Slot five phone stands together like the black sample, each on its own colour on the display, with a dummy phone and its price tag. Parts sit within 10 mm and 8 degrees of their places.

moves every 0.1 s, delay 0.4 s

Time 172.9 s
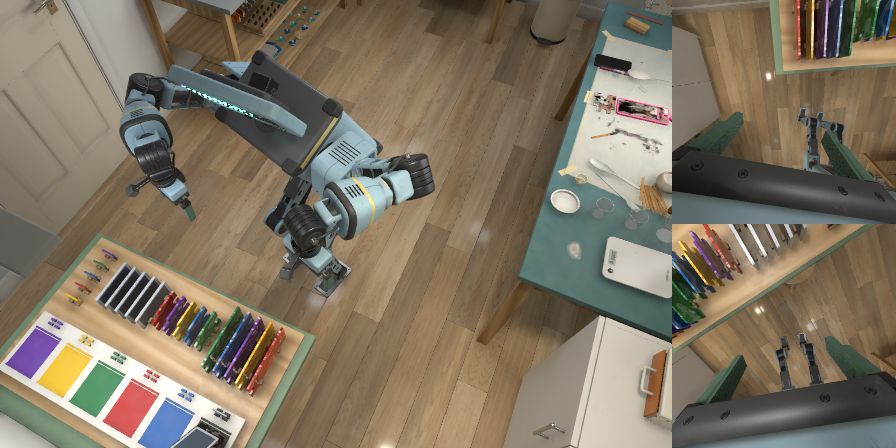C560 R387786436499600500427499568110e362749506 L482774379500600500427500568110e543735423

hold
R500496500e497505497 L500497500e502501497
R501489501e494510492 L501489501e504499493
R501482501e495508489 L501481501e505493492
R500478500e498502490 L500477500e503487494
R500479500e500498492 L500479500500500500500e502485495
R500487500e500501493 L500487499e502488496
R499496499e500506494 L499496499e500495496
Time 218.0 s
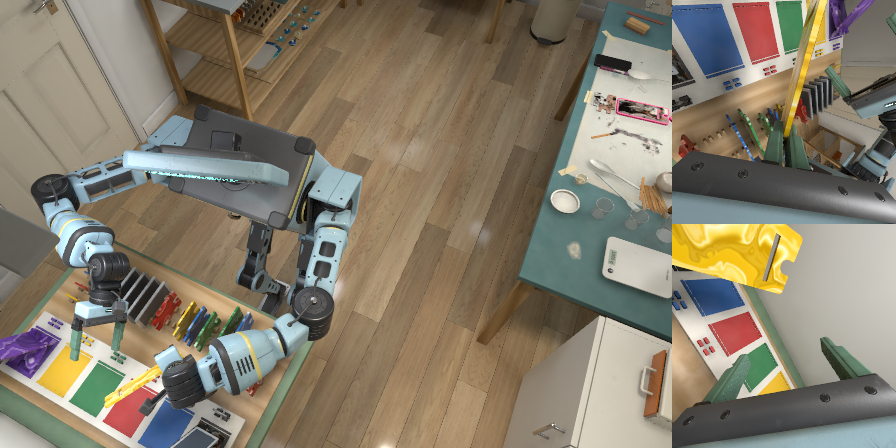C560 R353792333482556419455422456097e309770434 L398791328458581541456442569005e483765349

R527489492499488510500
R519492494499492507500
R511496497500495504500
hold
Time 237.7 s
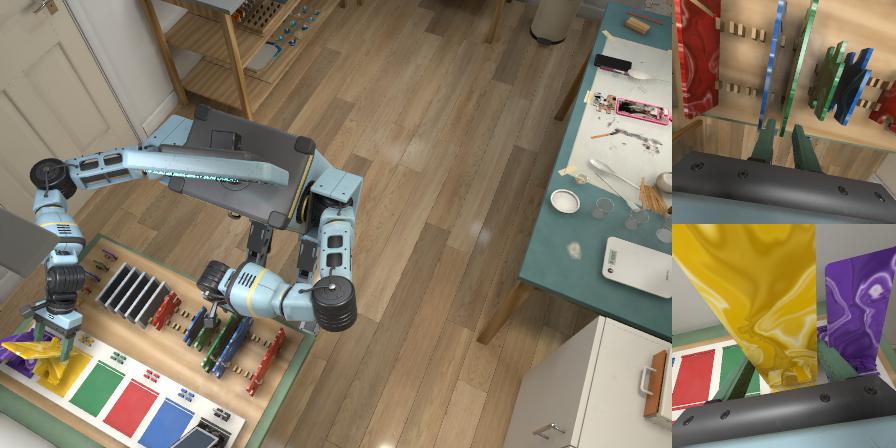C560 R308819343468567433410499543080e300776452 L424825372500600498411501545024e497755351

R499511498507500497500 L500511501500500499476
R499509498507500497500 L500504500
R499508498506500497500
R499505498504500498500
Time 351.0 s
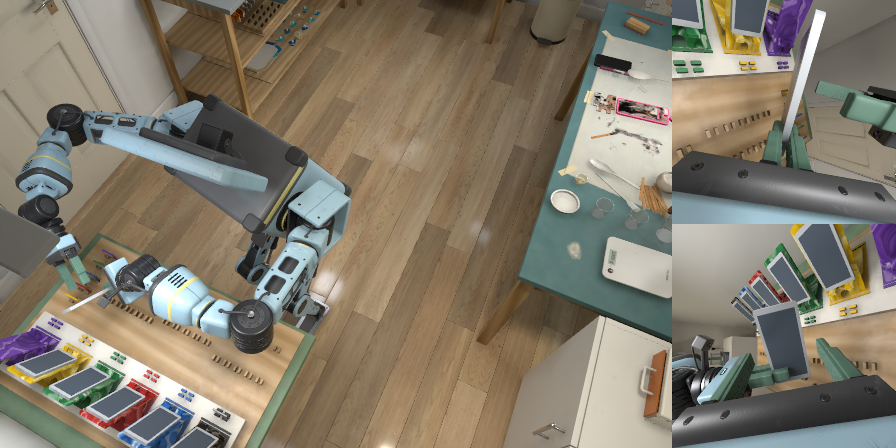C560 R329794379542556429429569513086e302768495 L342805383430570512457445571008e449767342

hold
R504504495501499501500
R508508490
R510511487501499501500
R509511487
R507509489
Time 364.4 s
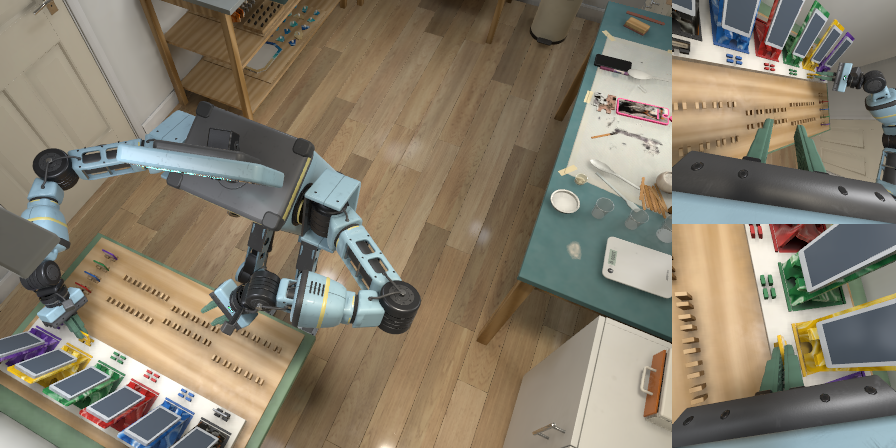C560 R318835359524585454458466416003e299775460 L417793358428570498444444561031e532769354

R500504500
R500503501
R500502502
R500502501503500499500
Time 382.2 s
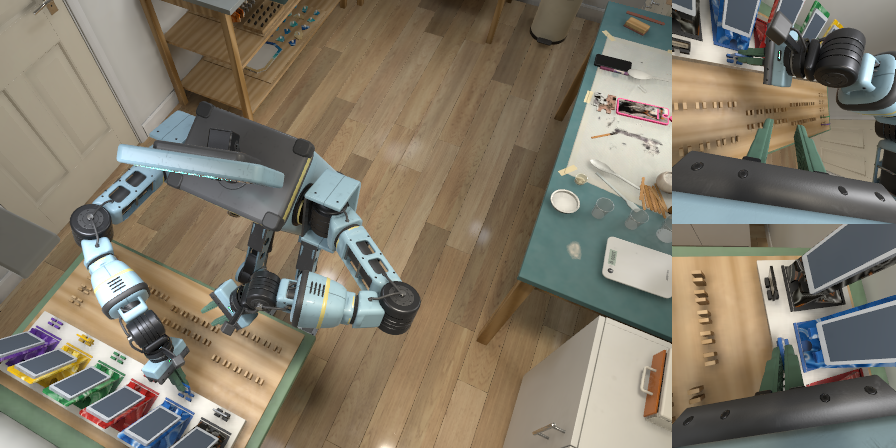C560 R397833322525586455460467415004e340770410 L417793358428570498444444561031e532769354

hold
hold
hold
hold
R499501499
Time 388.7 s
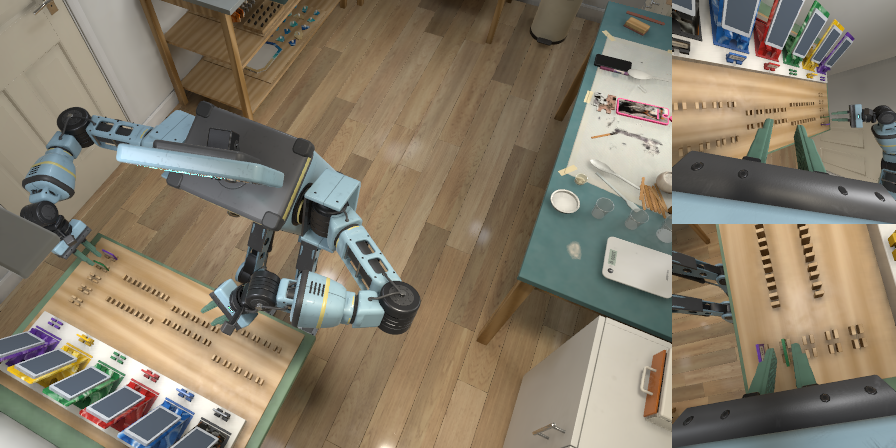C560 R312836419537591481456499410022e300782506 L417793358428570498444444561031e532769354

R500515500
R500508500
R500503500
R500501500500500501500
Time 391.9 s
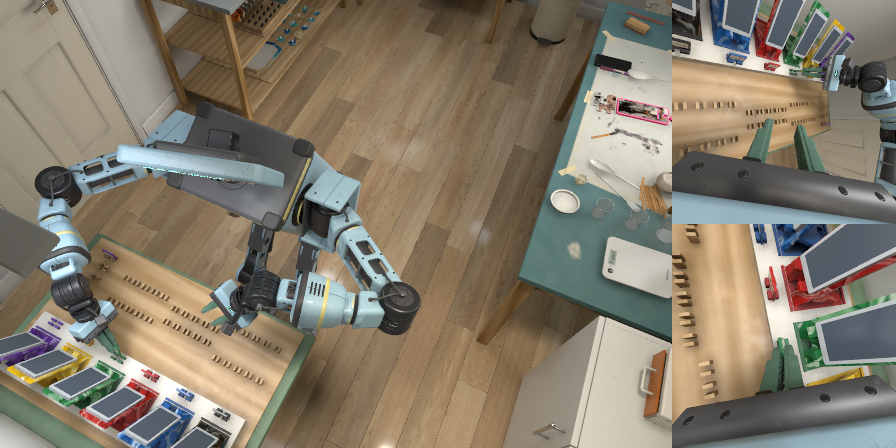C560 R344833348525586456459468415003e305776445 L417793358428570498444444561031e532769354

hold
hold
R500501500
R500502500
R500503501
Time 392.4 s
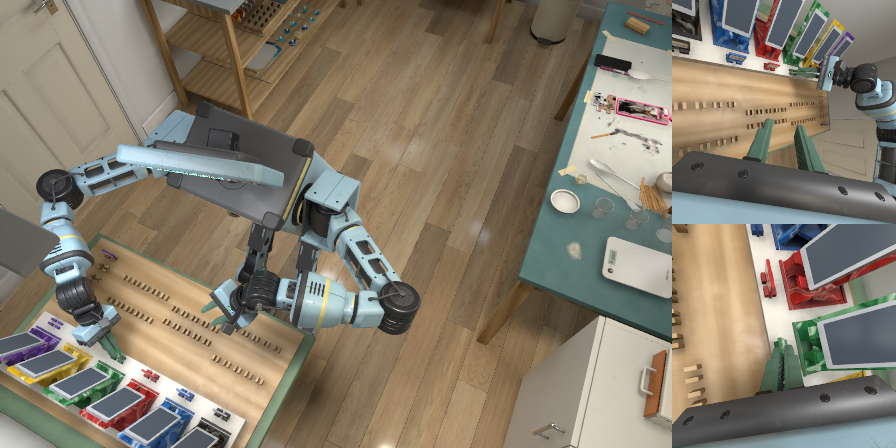C560 R344836347524585454459465415003e305778444 L417793358428570498444444561031e532769354

R499504501
R499504501
R500503500
R500503500
R501502501
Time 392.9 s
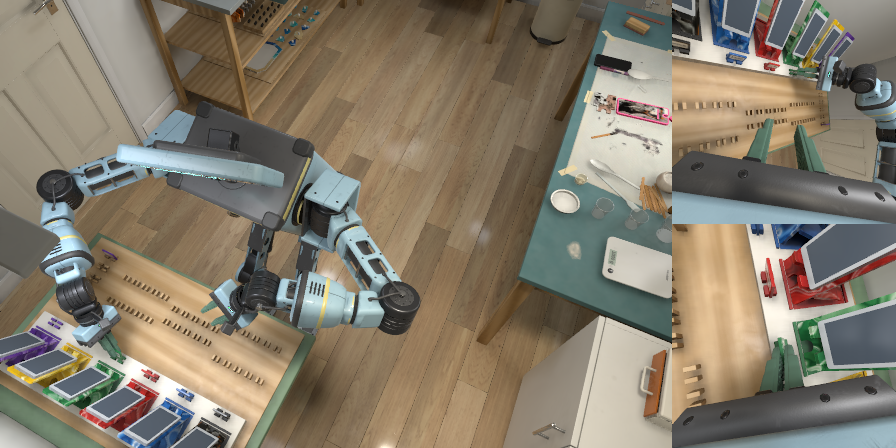C560 R344837347524585454459465415003e305779444 L417793358428570498444444561031e532769354

R500500501503500499500
R500500500508500496500e505497491
R500501499512500494500
R500501499513500494500
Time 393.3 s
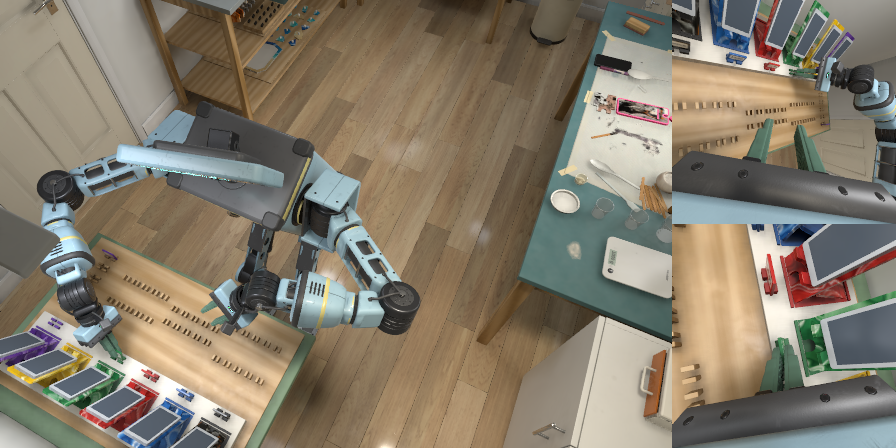C560 R344838347524585454459466415003e305779444 L417793358428570498444444561031e532769354

R500502499512500494500
R500503499511500495500
R500503499509500496500
R500504499507500496500
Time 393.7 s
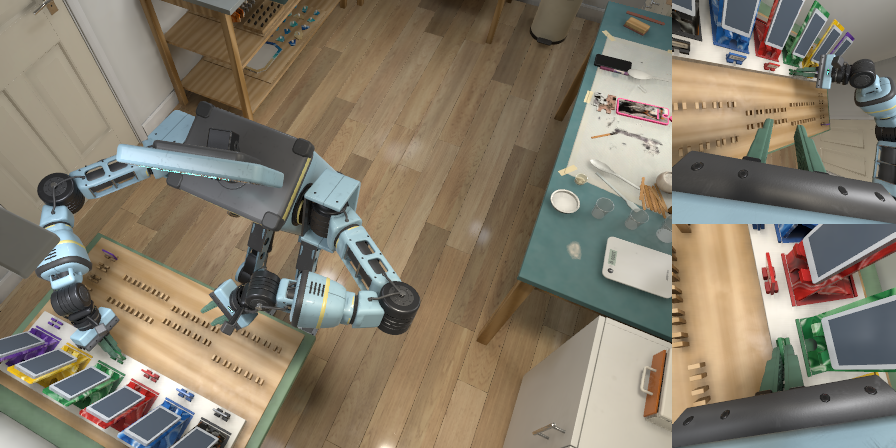C560 R343838347529588463458477412004e307779441 L416793358428570498444444561031e532769354

R500503500505500498500
hold
hold
hold
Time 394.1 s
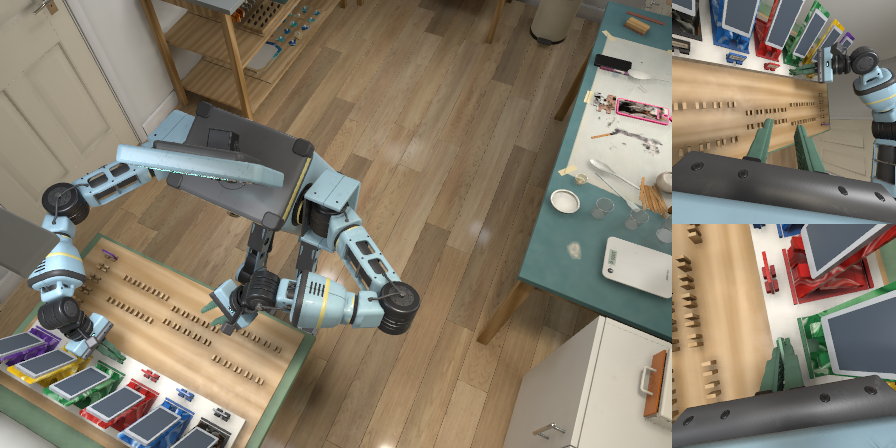C560 R343839346536591478457495410004e311781434 L417793358428570498444444561031e532769354

R500500500500500499518
hold
R500499500500500500500
hold
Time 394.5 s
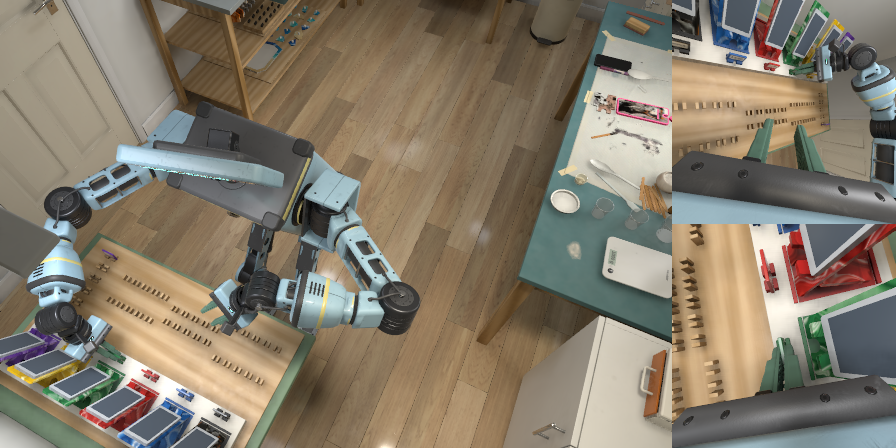C560 R343840346537591482456500410004e313782432 L416793358428570498444444561031e532769354

R500493501
R501480503e498487503
R498473512
R493474527
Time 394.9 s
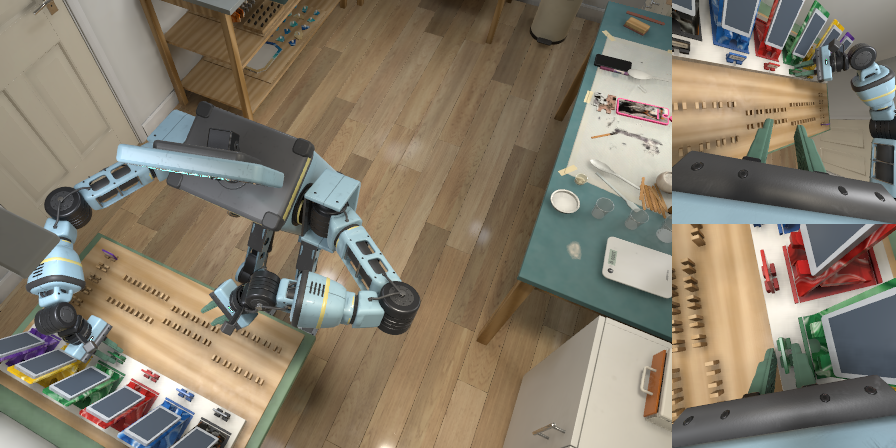C560 R343840346538591482457500410022e313782432 L417793358428570498444444561031e532769354

R487482540
R484490547
R483496549e479496549
R484497549
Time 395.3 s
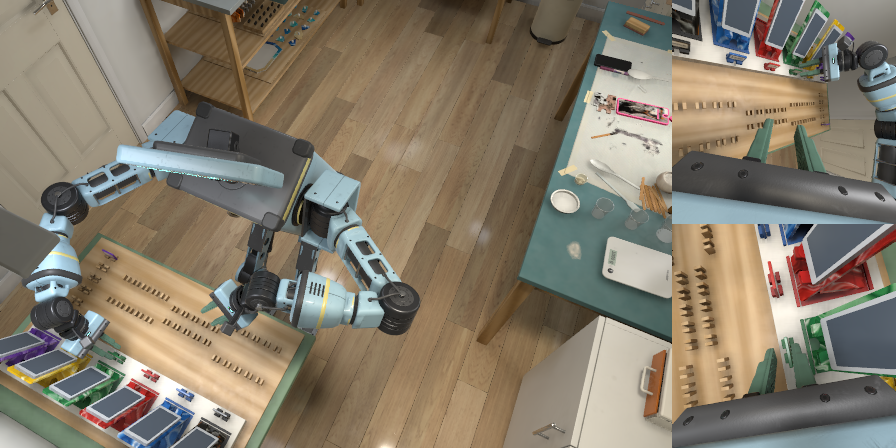C560 R343833348538591482457500410022e311777434 L417793358428570498444444561031e532770354

R484498550
R483498550
R482497550
R483497550500500501500
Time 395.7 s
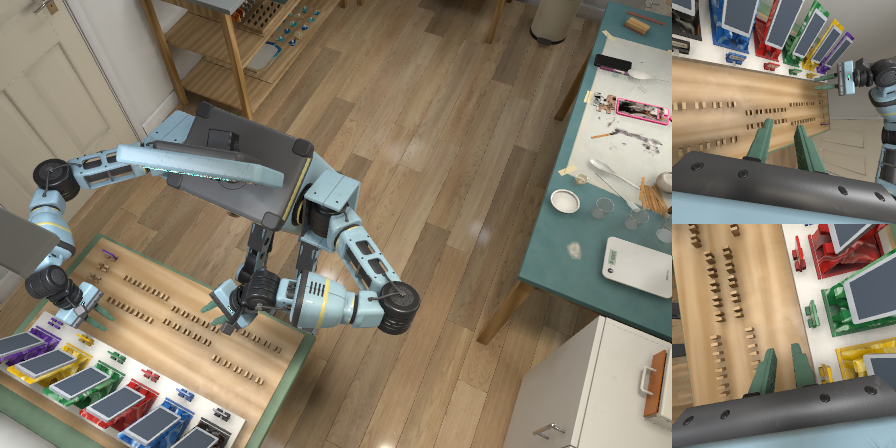C560 R337828368538591481456500410022e302775453 L416793358428570498444444561031e532770354

R484497549
R484497549
R483498550
R483498550
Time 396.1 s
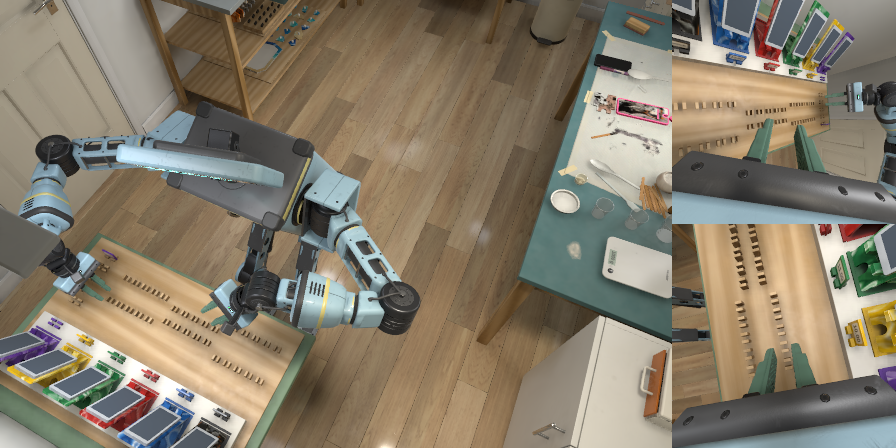C560 R330826390538591481456500410022e297776476 L417793358428569498444444561031e532769354

R485506545
R487520537
R491526525
R496523511
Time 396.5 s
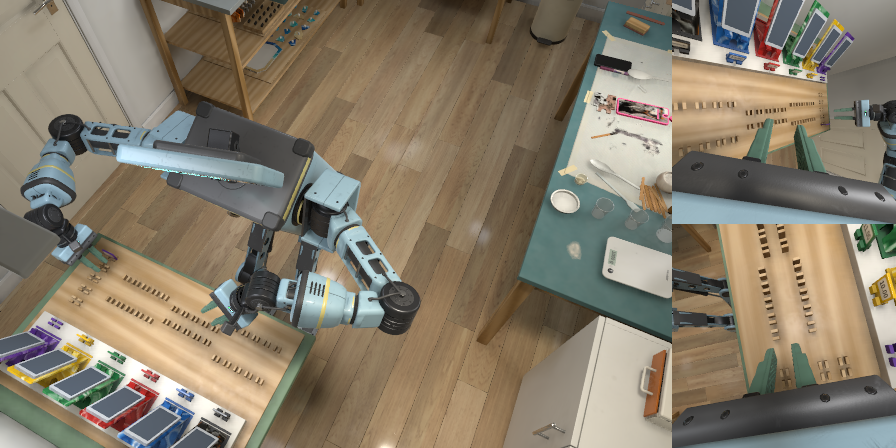C560 R322825412537591481456499410022e298780499 L417793358428569498444444561031e532769354

R499515502
hold
hold
R500500500
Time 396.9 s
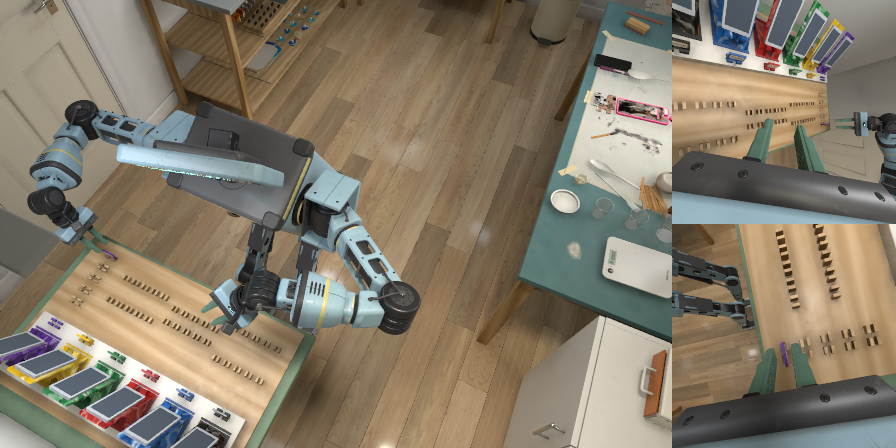C560 R317832428537591481456499410022e303783515 L417793358428569498444444561031e532769354

hold
hold
R500508500
R500517500
R499521500
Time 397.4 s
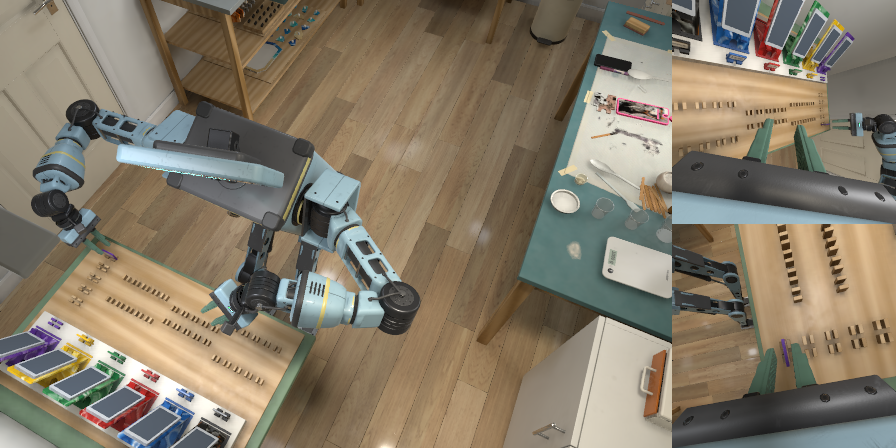C560 R317835429537591481456499410022e303784516 L417793358428570498444444561031e532769354

R499521501
R500515501500500501500
R500508500
R500503500
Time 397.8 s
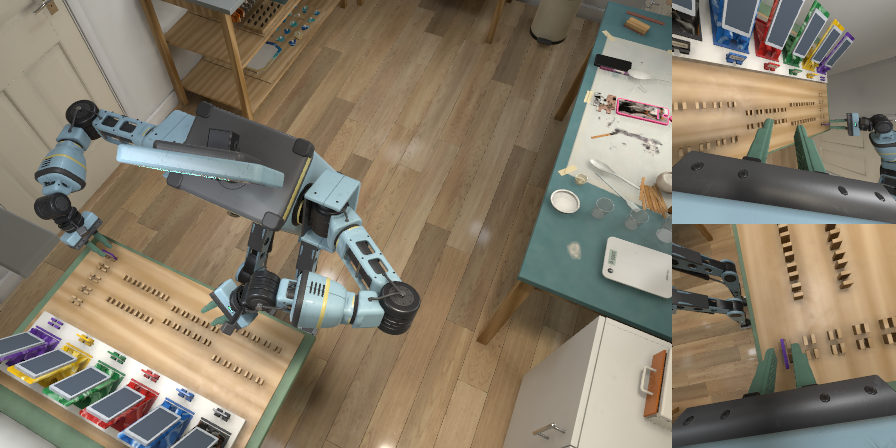C560 R317840429537591481456499410022e303784515 L417793358428570498444444561031e532769354

R500501500
R500500500500500500478
hold
hold
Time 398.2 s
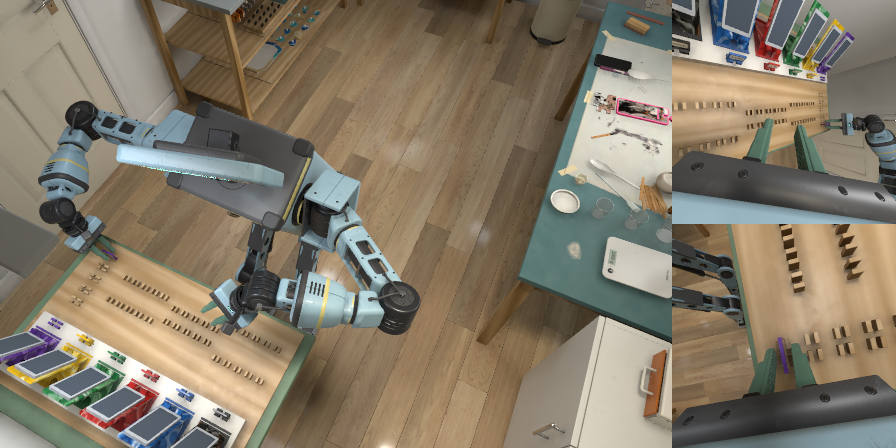C560 R317846429536591481456499410022e303784515 L417793358428570498444444561031e532769354

hold
R500498500
R500488500
R500475500
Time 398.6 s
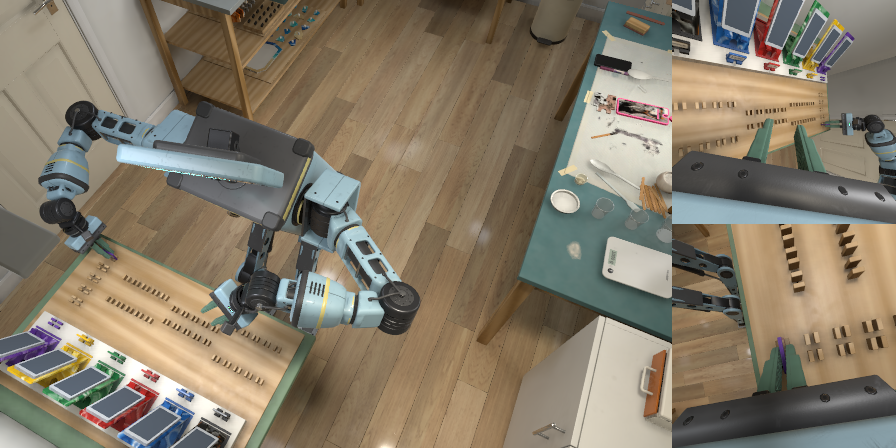C560 R317846429536591481456499410004e303784515 L417793358428570498444444561031e532769354

R500462500
R499455497499500500500
R493462483497500501500
R487475468496500501500
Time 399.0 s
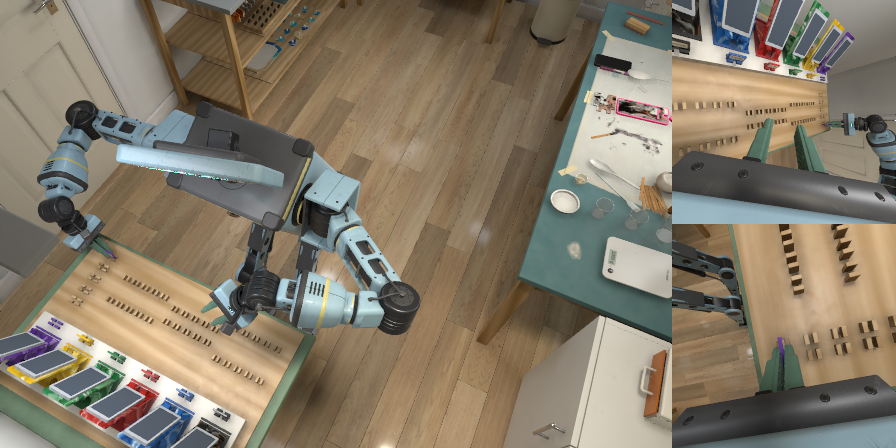C560 R317842429536591481456499410004e303784515 L416793358428570498444444561031e532769354

R482489457495500502500e489492467 Le500500501
R480498453494500503500e490490465 Le500500501
R479502452493500503500e491492464
R479503452493500503500e493495464
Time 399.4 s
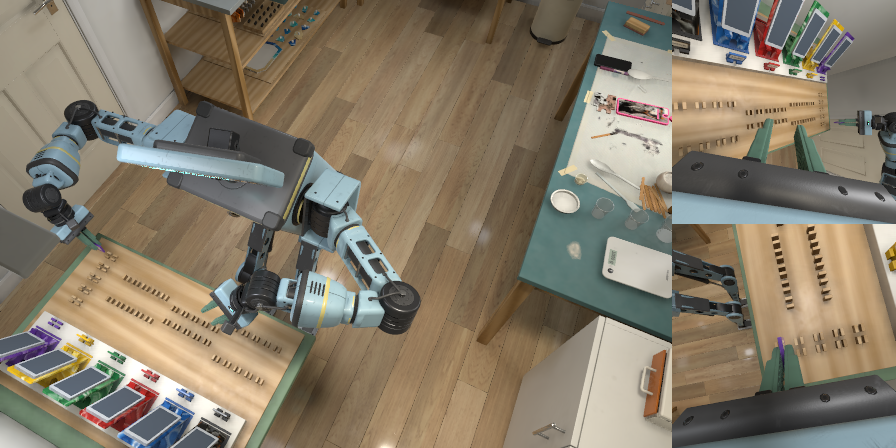C560 R314826424535591478456496410004e302783514 L417793358428569498444444561031e532769354

R479502451492500504500e495495463 Le501497501
R479502451492500504500e497495462
R479504452493500503500
R480508454493500503500
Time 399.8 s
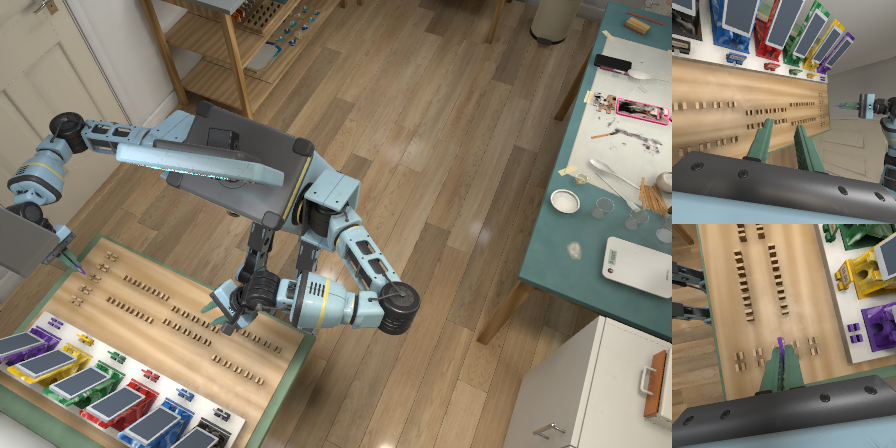C560 R306824404532590471457487411004e298779498 L417793358428570498444444561031e532770353

R483519462492501504500
R487528473493501504500
R492524486495500503500
R496515495497500502500
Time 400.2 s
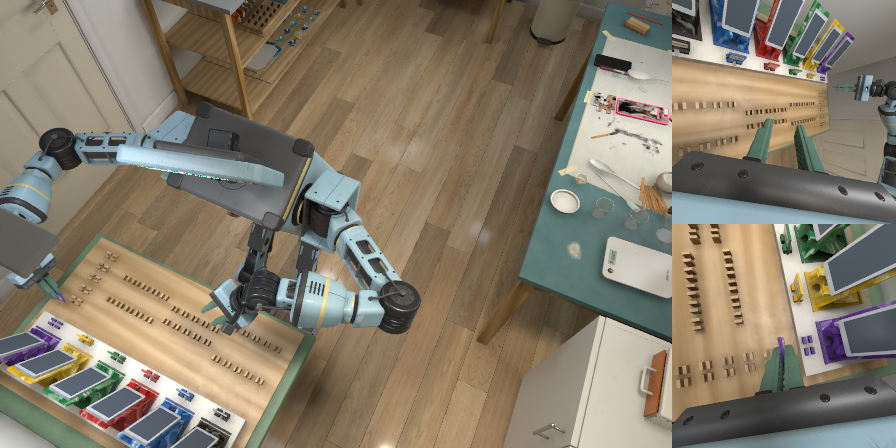C560 R297825383529588462458475412004e296777481 L417793358428570498444444561031e532769354

R498507499
hold
hold
hold
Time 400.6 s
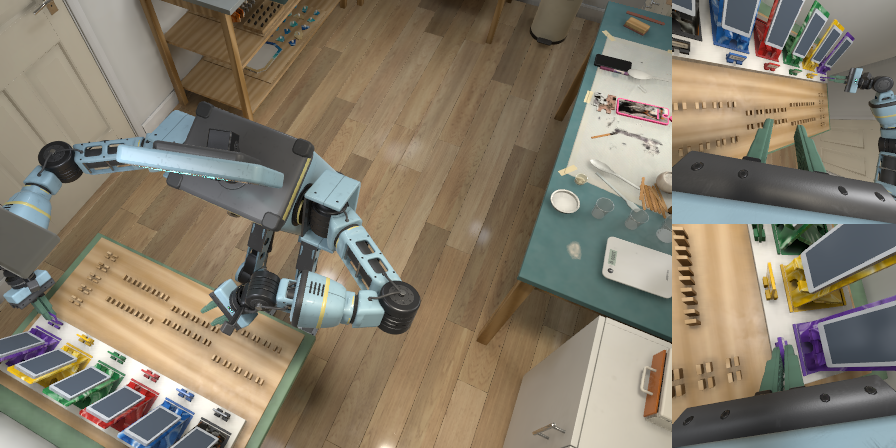C560 R292835372525586454460466415004e297781472 L416793358428570498444444561031e532769354

hold
R500501500
R500503500
R499505501
R499505501500501500500
R499505500
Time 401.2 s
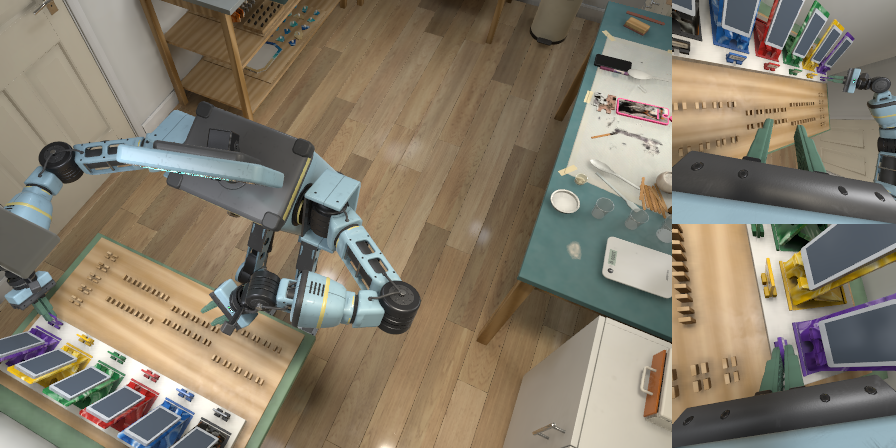C560 R292836372524585454460465415004e297782472 L417793358428570498444444561031e532769354

R500504500
R500503500
R501502502
R500501502503500498500e501495496
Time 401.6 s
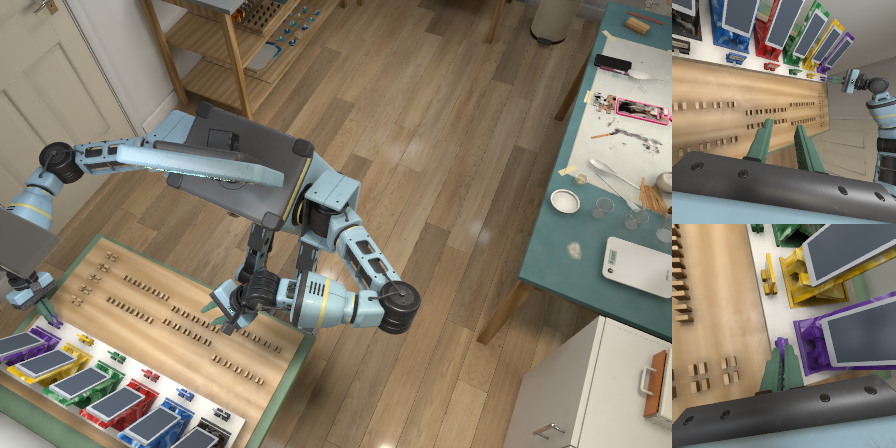C560 R291838373524585454459466416004e297783472 L417793358428570498444444561031e532769354

R500500500508500496500
R500501499512500495500
R500502498513500494500
R500502499512500494500
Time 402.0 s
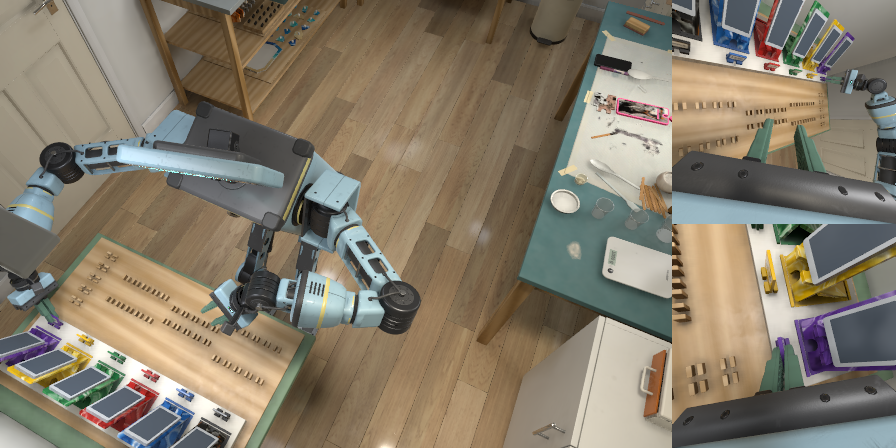C560 R291839373524585453459465416004e297783473 L417793358428570498444444561031e532769354

R500502499511500495500
R500503499510500496500
R500503499508500496500
R500503500505500497500
